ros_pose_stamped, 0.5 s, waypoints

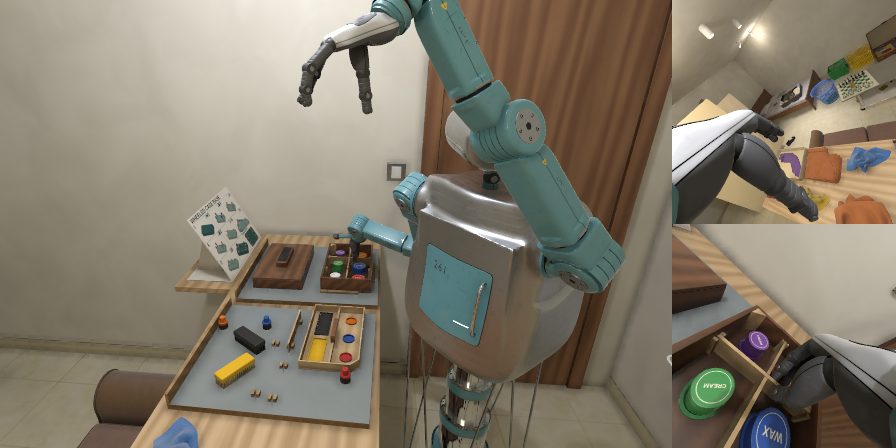R -59 -666 64, -1 -5 -100, -62 -79 4, 5, tips 15 35 124, 24 55 126, 6 55 125. L 447 8 775, 19 0 -98, -98 0 -19, 96, tips 15 12 123, 21 -106 124, 4 -106 125. Base. Camera 801 566 847, -49 -78 -39, -85 53 -1
right_pose: {position: {x: -0.0592, y: -0.6662, z: 0.0644}, orientation: {x: 0.945, y: -0.327, z: 0.005, w: 0.024}}
right_gripper: {position: 0.0052}
right_thumb: {thumb_x: 0.0155, thumb_y: 0.0350, thumb_z: 0.1241}
right_index: {index_x: 0.0241, index_y: 0.0553, index_z: 0.1257}
right_middle: {middle_x: 0.0062, middle_y: 0.0552, middle_z: 0.1253}
left_pose: {position: {x: 0.4469, y: 0.0078, z: 0.7749}, orientation: {x: -0.704, y: 0.704, z: -0.070, w: 0.068}}
left_gripper: {position: 0.0960}
left_thumb: {thumb_x: 0.0152, thumb_y: 0.0120, thumb_z: 0.1231}
left_index: {index_x: 0.0212, index_y: -0.1057, index_z: 0.1242}
left_middle: {middle_x: 0.0041, middle_y: -0.1062, middle_z: 0.1253}
base: {forward: 0.0000, left: 0.0000, turn_left: 0.000}

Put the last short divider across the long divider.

right_pose: {position: {x: 0.0030, y: -0.6538, z: 0.0963}, orientation: {x: 0.970, y: -0.242, z: 0.005, w: 0.022}}
right_gripper: {position: 0.0207}
right_thumb: {thumb_x: 0.0154, thumb_y: 0.0280, thumb_z: 0.1241}
right_index: {index_x: 0.0241, index_y: 0.0653, index_z: 0.1257}
right_middle: {middle_x: 0.0062, middle_y: 0.0643, middle_z: 0.1253}
base: {forward: 0.0001, left: 0.0001, turn_left: 0.000}
